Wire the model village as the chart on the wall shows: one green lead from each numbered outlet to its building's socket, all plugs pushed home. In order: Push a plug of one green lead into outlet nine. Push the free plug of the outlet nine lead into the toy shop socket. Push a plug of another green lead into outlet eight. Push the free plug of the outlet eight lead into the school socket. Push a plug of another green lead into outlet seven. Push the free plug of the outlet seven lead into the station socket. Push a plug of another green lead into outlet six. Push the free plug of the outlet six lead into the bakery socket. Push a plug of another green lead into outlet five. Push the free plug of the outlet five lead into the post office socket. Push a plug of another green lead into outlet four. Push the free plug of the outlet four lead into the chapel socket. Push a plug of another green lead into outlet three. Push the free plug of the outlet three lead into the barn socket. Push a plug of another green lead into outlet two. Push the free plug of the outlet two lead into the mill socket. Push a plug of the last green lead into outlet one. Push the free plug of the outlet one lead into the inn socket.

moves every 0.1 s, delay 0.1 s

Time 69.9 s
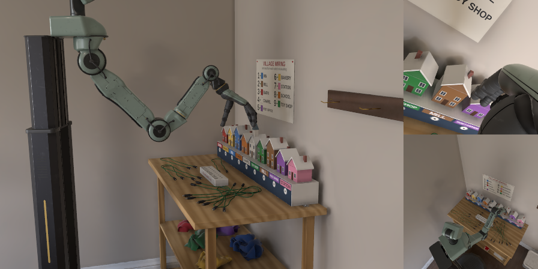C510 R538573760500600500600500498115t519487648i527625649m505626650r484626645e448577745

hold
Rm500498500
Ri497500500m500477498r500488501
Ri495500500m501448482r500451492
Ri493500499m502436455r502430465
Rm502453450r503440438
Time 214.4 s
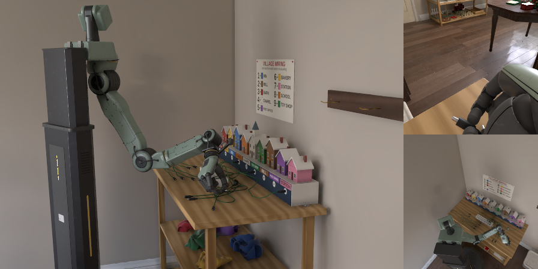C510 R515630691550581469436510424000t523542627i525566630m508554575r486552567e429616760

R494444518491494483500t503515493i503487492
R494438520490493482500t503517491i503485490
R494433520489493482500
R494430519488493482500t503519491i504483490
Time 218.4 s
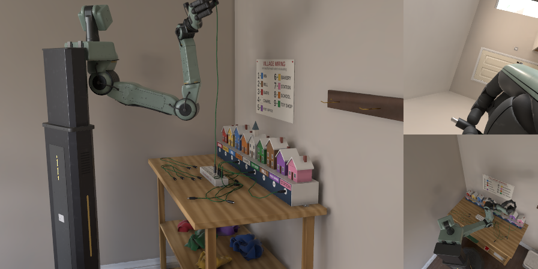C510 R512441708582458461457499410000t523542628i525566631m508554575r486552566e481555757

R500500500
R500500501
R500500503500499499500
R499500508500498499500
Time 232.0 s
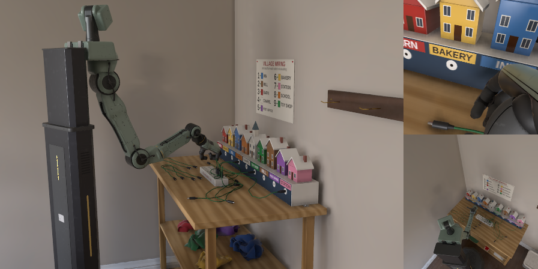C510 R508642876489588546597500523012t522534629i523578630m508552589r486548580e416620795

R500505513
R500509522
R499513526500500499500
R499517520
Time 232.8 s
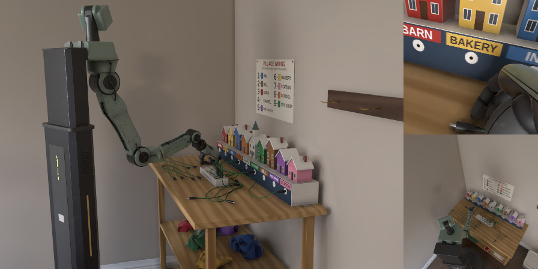C510 R508652887489588546597500523012t522534629i523578630m508552589r486548580e417618799

R500501500
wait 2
R500502500t500503500i500497500
Rt500505500i500495500
hold
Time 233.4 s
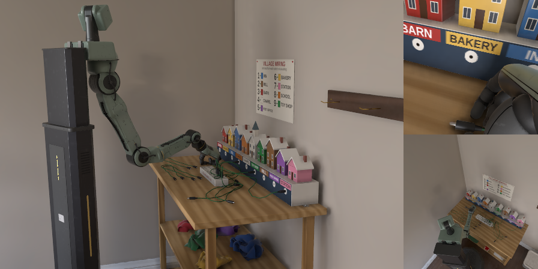C510 R508652887490588546597500523009t522536628i523576630m508552589r486548580e417618799

Ri501495500
Ri501495500
Ri500495500
Rt499502500i500495500
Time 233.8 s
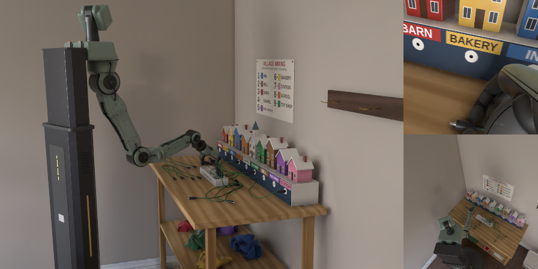C510 R508652887490588546597500523003t523539628i524570631m508552589r486548580e417618799

Rt499503500i500495500
Rt500504500i501495500
Rt500499500i500499500
Rt500507497i501493496m500500499r500500498
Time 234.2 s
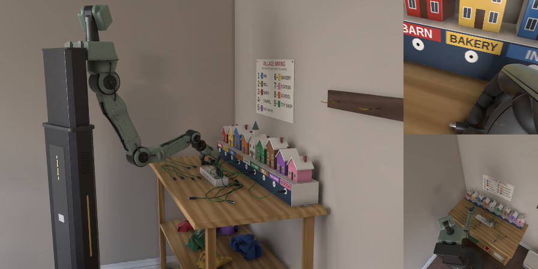C510 R508652887490588546597500523000t523541629i525567631m508552589r486548580e417618799

Rt501515493i503486491m500500496r500500496
Rt502520490i504481488
Rm500500496r500500496
Rt502519490m500500496r500500497
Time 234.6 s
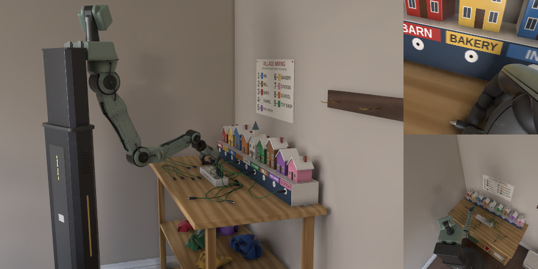C510 R508652887490588546597500523000t523542628i525565630m508552585r486548576e417618799

Rm500500496r500500497
Rm500500496r500501497
R500499501
R500495501m500500496r500501497
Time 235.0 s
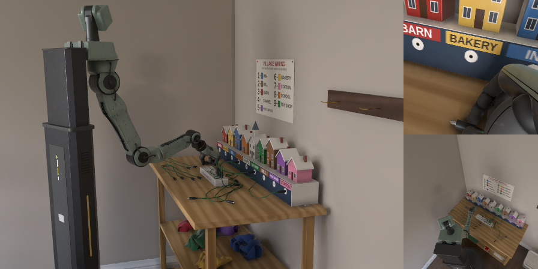C510 R508652887490588546597500523000t523542628i525565631m508552580r486549572e417618799

R501485501500502501500t501518491i503484490r500501497
R502477502501505502500t501514493i503487492m500500497r500501497
R502479504502513504500t500510495i501490494m500501497r500501497
R503484505503521507500t501512494i503489493r500501498
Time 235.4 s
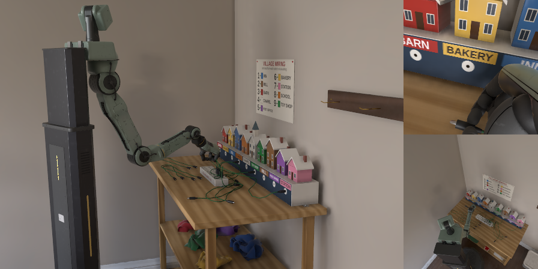C510 R509645888491587548599503513000t523542629i525566631m508553576r486550568e418617801

R503488506504526509500t501514493i503487492m500502499r500502499
R503490506504527510500t501516492i503485491m500501500r500501500
R504491506504527510500t502518490i502483489
R504491507504528510500t503519489i504482488
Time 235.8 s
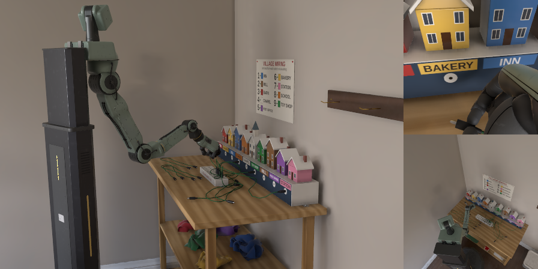C510 R510640891500583556595518473000t522542629i525566631m508554575r486552567e420615807

R503491507503528510500
R503492507503528510500
R504493507503528510500
R505492507503528510500
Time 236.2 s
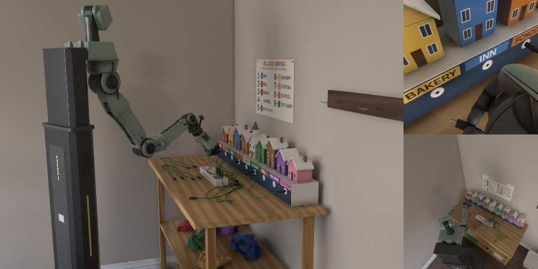C510 R513636894513580559571534438000t523542629i525566631m508554575r486552567e425609817

R505492509504527509500
R506494510504527510500
R508499510504528510500
R511504510503526509500
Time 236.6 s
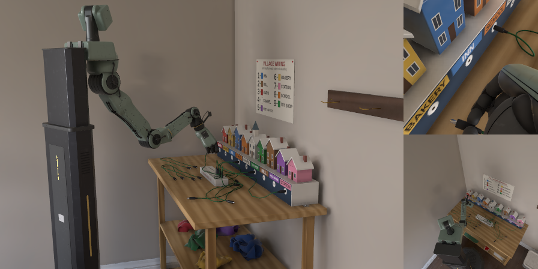C510 R516634898526579556534547418000t523542629i525566631m508554575r486552567e432598828

R513513508502517506500
R513519505501507503500t502520489i504481488
R509516502
R505508501
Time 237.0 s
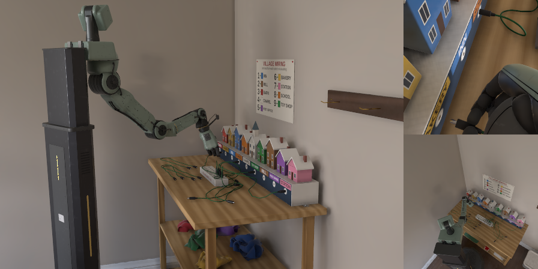C510 R522641900530580553517550415000t523543629i525566631m508554575r486552567e437590833

hold
Rt502517491i503483490
Rt501513494i502487493m500500499r500501499
Rt501510495i502489494
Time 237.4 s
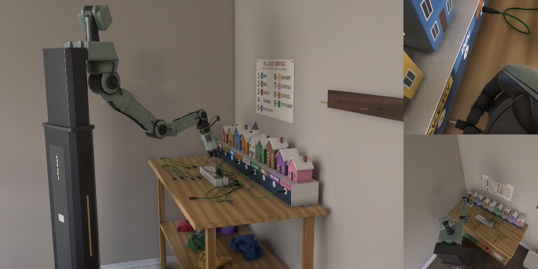C510 R522641900530579553518550415000t523542629i526565632m508554575r486552567e438590833

R501500500
R503500501499500502500t501511495m500500501r500499500
R506500501499500504500
R506500501499500503500t501512494i501488493r500499501
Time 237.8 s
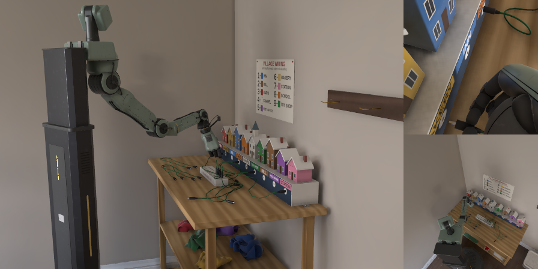C510 R523641901528581552516550415000t523542629i526565632m508554575r486552567e440587834

R505500501t501511495i501489494
R504499501
R504499501
R504500501
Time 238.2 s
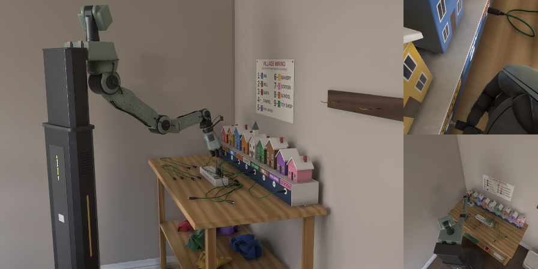C510 R525642901527581552516549414000t522542629i525565632m508554575r486552567e442584835

R504499501
R504499501t501513493i502487492
Rt502515492i503486491
Rt502516491i500484489
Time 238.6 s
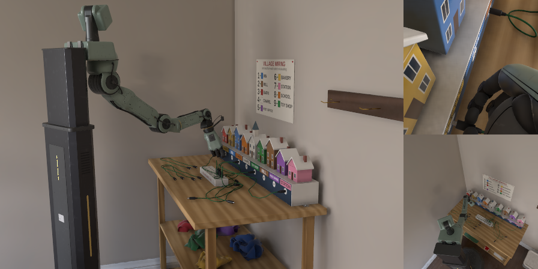C510 R526642901527582551515549414000t520543629i532565633m508554575r486552567e443583836

Rt505518490i497482487
Rt506519489i502480486
Rt506518490i503481487
R500501500500500501500t506514493i503485490
